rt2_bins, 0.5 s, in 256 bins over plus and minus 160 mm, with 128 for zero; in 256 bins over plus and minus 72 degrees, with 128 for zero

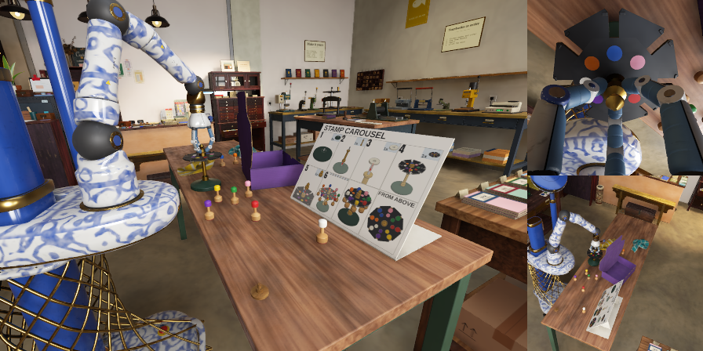R 309 308 987, 0 0 -100, 48 -88 -1, 20, tips 0 -19 146, 16 8 146, -16 9 146. Base. Camera 350 -720 1191, 20 93 -32, 97 -22 -4

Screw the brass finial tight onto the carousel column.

0 128 128 128 128 128 37 246 128 128 128 128 128 128 128 128 128 128 128 128
